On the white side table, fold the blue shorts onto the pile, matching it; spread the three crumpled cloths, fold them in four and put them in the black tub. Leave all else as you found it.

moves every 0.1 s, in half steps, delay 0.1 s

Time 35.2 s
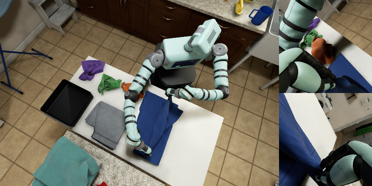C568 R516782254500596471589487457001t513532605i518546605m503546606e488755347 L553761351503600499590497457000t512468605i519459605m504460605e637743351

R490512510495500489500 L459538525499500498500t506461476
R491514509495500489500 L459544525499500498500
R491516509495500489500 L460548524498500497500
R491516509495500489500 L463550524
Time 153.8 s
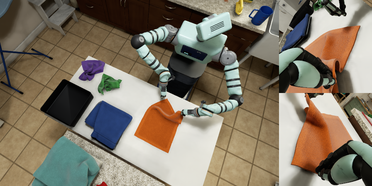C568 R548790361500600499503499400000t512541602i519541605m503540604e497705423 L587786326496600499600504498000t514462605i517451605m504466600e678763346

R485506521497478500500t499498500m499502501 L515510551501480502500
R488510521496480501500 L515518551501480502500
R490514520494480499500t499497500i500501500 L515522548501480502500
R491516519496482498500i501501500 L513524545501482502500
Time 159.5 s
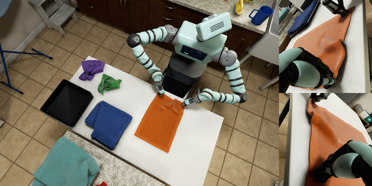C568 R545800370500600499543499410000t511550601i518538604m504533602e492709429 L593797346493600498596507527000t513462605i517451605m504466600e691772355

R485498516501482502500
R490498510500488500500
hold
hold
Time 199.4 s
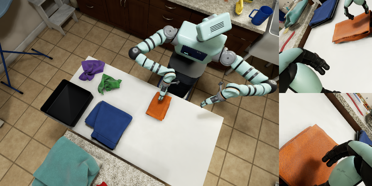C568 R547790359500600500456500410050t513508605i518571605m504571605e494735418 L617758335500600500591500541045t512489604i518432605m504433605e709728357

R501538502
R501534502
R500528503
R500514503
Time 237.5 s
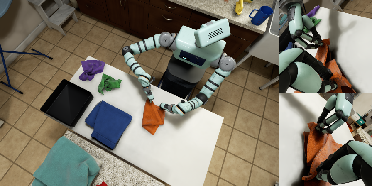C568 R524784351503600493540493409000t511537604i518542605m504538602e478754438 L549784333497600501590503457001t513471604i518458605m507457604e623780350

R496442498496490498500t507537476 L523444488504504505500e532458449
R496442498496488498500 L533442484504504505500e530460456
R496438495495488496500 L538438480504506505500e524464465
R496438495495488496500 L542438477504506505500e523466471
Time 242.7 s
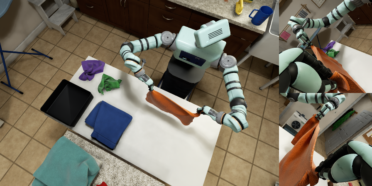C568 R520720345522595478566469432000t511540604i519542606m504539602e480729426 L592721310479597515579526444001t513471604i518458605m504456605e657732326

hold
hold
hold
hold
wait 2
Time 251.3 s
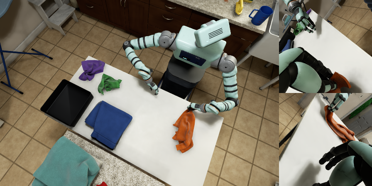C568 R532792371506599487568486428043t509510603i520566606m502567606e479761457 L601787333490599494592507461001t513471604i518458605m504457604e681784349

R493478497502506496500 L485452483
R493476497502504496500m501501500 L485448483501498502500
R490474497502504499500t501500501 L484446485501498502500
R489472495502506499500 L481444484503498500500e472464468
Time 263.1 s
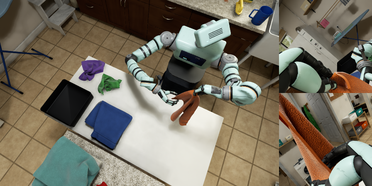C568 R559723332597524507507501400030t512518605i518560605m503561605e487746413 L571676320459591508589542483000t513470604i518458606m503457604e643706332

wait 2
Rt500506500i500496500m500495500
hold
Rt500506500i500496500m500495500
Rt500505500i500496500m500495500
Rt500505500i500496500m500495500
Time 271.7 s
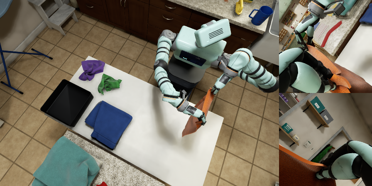C568 R581693290555571456556429456000t513536605i518544606m503542606e536714381 L601693332502599488558508581000t511471605i518459605m503456605e676689343

hold
hold
hold
hold
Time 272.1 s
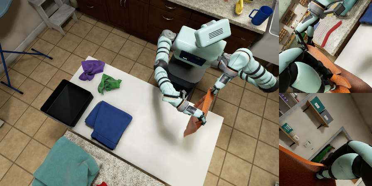C568 R581693290555571456556429456000t513536605i518544606m503542606e536714381 L601693332502599488558508581000t511471605i518459605m503456605e676689343

hold
hold
hold
hold
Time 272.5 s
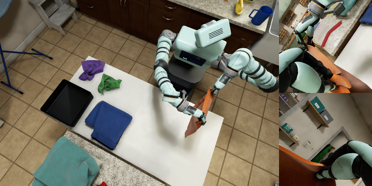C568 R581693290555571456556429456000t513536605i518544606m503542606e536714381 L601693332502599488558508581000t511471605i518459605m503456605e676689343

hold
hold
hold
hold
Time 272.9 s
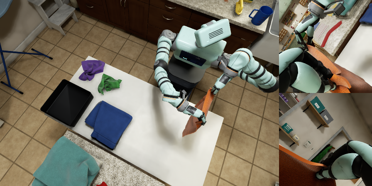C568 R581693290555571456556429456000t513536605i518544606m503542606e536714381 L601693332502599488558508581000t511471605i518459605m503456605e676689343

hold
hold
hold
hold
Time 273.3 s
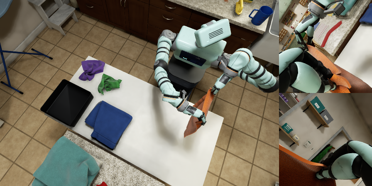C568 R581693290555571456556429456000t513536605i518544606m503542606e536714381 L601693332502599488558508581000t511471605i518459605m503456605e676689343

hold
hold
hold
hold
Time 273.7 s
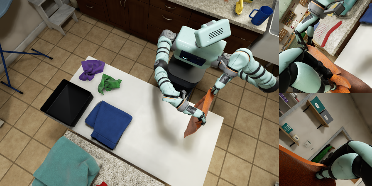C568 R581693290555571456556429456000t513536605i518544606m503542606e536714381 L601693332502599488558508581000t511471605i518459605m503456605e676689343

hold
hold
hold
hold
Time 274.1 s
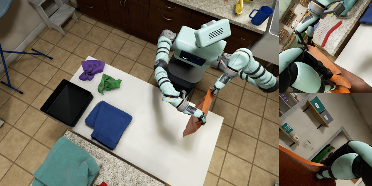C568 R581693290555571456556429456000t513536605i518544606m503542606e536714381 L601693332502599488558508581000t511471605i518459605m503456605e676689343

hold
hold
R504514502 L504516502
R510534500 L510534500
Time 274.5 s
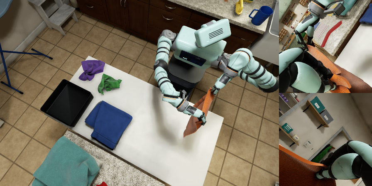C568 R581696290555571456556429456000t513536605i518544606m503542606e536715380 L602696331502599488558509581000t511471605i518459605m503456605e677690342

R507544500 L509542499
R500546503500498500500 L501544502
R488544511e473538500 L489544508e498526487
R477544516501498502500 L476544515e484522482
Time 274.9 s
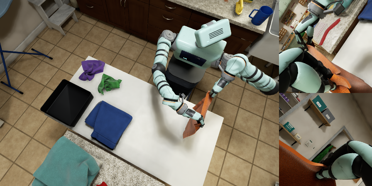C568 R582705289556571457556430457000t513536605i518544606m503542606e531724380 L602705331502599488558509581000t511471605i518459605m503456605e680695340

R462546523502496503500 L462546523
R454546526 L454546526
R451548528501496502500 L453548527
R451550528502496503500 L451550528
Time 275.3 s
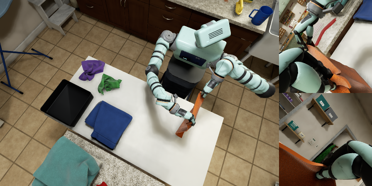C568 R572716294555573459558431457000t513536605i518544606m503542606e521735383 L593716336502599488558509581000t511471605i518459605m503456605e673697337

R453550527502496503500 L451550528501502502500
R453552527504496502500 L453552527
R450554526504496505500 L452554525501502502500
R448552528504496505500 L450554526501504502500e440530482
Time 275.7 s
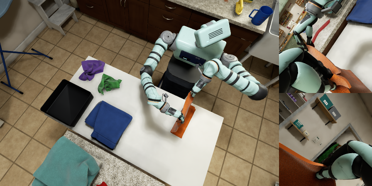C568 R560730300554575462562434457000t513536605i518544606m503542606e513744388 L581730341501599489560508580000t512471605i518459605m503456605e662700334

R449552529504496505500 L448554528501504502500e440534482
R447554529504496505500 L447556529502504503500e439532487
R447556529502496503500 L445554530
R447556529502496503500 L445554530501502502500
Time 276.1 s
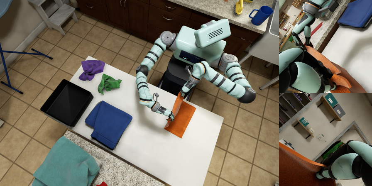C568 R550741305553577465564436457000t513536605i518544606m503542606e506752394 L570741347500599490561508579000t512471605i518459605m503456605e649705331

R445554530504496505500 L445554530501504502500e436542494
R445554530504496505500 L445556530501504504500e436550497
R445554530504498505500 L447556529501504504500e438548503
R445554530504498505500 L447554529e440546506
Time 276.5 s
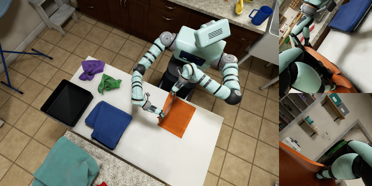C568 R536755312551580468567440457000t513536605i518544606m503542606e501759401 L556755353498600491563508577000t512471605i518459605m503456605e634713332

R447552529504496505500 L448552530502504503500e443550509
R447554529504496505500 L447554529502504503500e447556509
R448552528503496508500 L447552526504506505500
R448550528503496508500 L448552528504506505500
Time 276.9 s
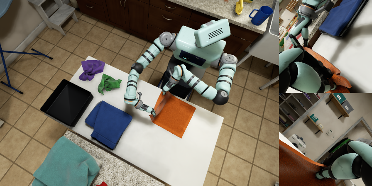C568 R525766317549582470570443458000t513536605i518544606m503542606e497763406 L545766359496600493565508575000t512471605i518459605m503456605e622723334

R448546528504498505500 L450548526502504503500
R451546528504498505500 L453546527502504503500
R453546527504496505500 L453546527504504505500
R454544526502496506500 L453544524502504506500
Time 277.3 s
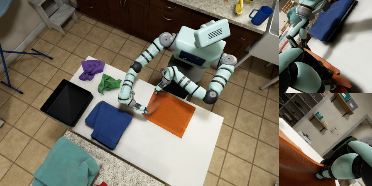C568 R513777323547584473573446458000t513536605i518544606m503542606e495765410 L534778365494600495567508574000t512471605i518459605m503456605e612733339

R456540524502498506500 L456542522502506506500
R458538523504498505500 L458540520
R461536521504498505500 L460538519502504503500
R464534521502498506500 L461534521502504503500
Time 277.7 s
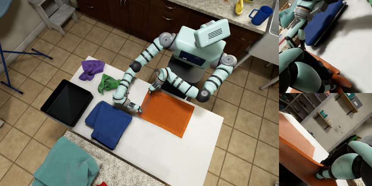C568 R502788328544586476576450458000t513536605i518544606m503542606e494765412 L522789370491600497570508571000t512471605i518459605m503456605e605741345

R465532520502498506500 L464532519502504503500
R467528519502498503500 L467530516502504503500
R471524518502498503500 L471526514
R476522518502498503500 L475522513501502504500
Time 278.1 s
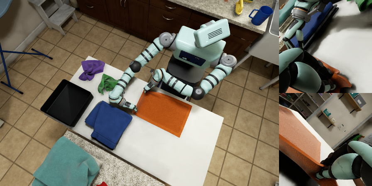C568 R495795332543588477577452459000t513536605i518544606m503542606e495764410 L515795373490600499571508570000t512471605i518459605m503456605e600746351

R487512512 L487512509
hold
L503496500500500500500
R504494502500500503500
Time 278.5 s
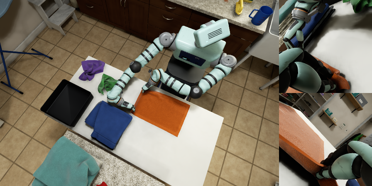C568 R492797333542588478578452459000t513536605i518544606m503542606e495763409 L513797375489599499571509569000t512471605i518459605m503456605e599748353

hold
hold
hold
R506496501 L504496499
R509494499 L506496498
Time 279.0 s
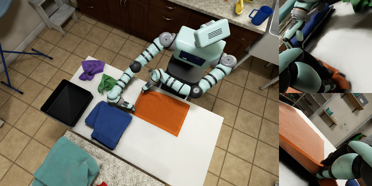C568 R492797332542588478578453459000t513536605i518544606m503542606e495763409 L513797374489599499571509569000t512470605i518459605m503456605e599748353

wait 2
L503498500
hold
Rt506543474 Lt506461477
Rt504533482i498480489m501490493 Lt505468484i497520489m501507495
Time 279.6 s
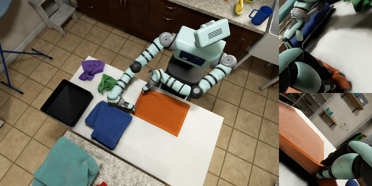C568 R493796332542588478578453459000t513536605i518544606m503542606e495763409 L513797374489599499571509570000t512471605i518459605m503456605e600748352

Rt501511494i499499497m500506498 Lt502490496i499499498m500494499
Rt500484500i500517501m500515500 Lt501511500i500482501m500483500
Rt500481499i500518499m500520500 Lt501516500i499479500
Rt500474499i499519499m500518499 Lt501519500i499478499m499483501
Rt500484499i500510499m500510499 Lt500511500i500488499m500492501
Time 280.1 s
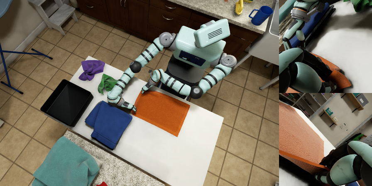C568 R493796332542588478578453459021t513525605i518558606m503558606e495763409 L513797374489599499571509569024t513479604i518443606m504442605e600748352

Rt500493500i500503500 Lt500503500i500496500
Rm500500501 Li501501500
Rt500501500m500499500 Lm500501500
Rt500501500i500499500m500499500 Li500501500
hold
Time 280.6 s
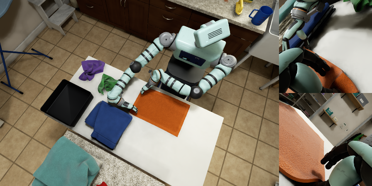C568 R493796332542588478578453459036t513515604i518564605m503564605e495763409 L513797374489599499571509569036t513485604i518436605m503436605e600748352

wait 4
R494494509501500502500t500496500i500504500m500504500 L504486502500502500500t500504500i500496500m500495500
R482492516502500503500 L504476505500504500500t500507500i500493500m500493500
R475488520504500505500m500504500 L505470506500506500500i500494500
R475486520503500508500 L506470505500506500500
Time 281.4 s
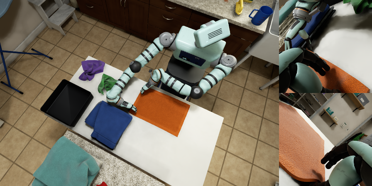C568 R489796334540589479579454458042t513512604i518567605m503567605e494761409 L514794374489599499573508568045t513489604i518432605m503432605e600746352

R475480520504500509500 L506470505500508500500
R476472522504500509500 L506470505499512498500
R481462518505500511500 L510470503500514497500
R487454517507500513500 L511470502500512497500
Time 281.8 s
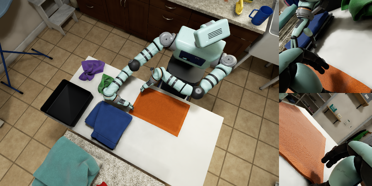C568 R483792338534592482581461457044t513511604i518568605m503568605e491757411 L514788375490600500578508562050t513492604i518430605m503430605e601743349

R497452510507500513500 L513472501499512498500
R505454504505500511500 L516474501499514498500
R507454500504500509500 L516478498500512497500
R507456500505500506500 L514480499500510497500
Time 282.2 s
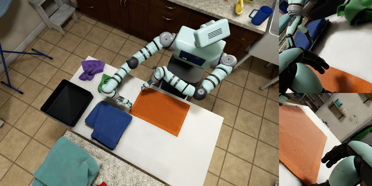C568 R481782339526596486584470455044t513511604i518568605m503568605e488753413 L517783375492600500584507554050t513492604i518430605m503430605e604740347

R508460501505500506500 L513484498500508497500
R510466500502500506500 L512488499499508498500
R507480500 L509492499
R506492501501500502500
